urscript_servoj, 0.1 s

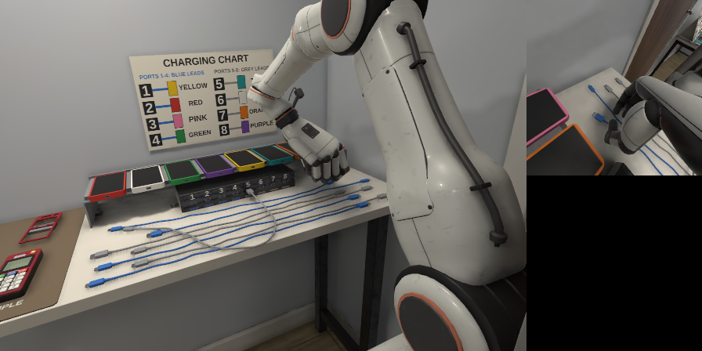R joints 4 26 87 -64 110 128, 585 -176 28, 21 -24 -95, -90 -42 -9, 3, tips 25 49 155, 26 85 156, 9 61 105, -14 57 94, -30 56 85. Torso joints 310. Base. Camera -71 268 343, 87 -34 -36, -39 -92 -7
servoj([0.0676, 0.4481, 1.5141, -1.1113, 1.9180, 2.2347])
rq_move(250)
set_thumb([0.025, 0.049, 0.155])
set_index([0.026, 0.085, 0.156])
set_middle([0.009, 0.061, 0.105])
set_ring([-0.014, 0.057, 0.094])
set_little([-0.030, 0.056, 0.085])
set_torso([0.310])
set_base([0.000, 0.000, 0.0000])

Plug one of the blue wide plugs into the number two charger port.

servoj([0.0755, 0.4693, 1.4802, -1.1022, 1.9481, 2.2615])
rq_move(249)
set_index([0.025, 0.084, 0.156])
set_middle([0.009, 0.062, 0.105])
set_ring([-0.014, 0.057, 0.093])
set_little([-0.030, 0.055, 0.084])
set_base([0.000, 0.000, 0.0003])
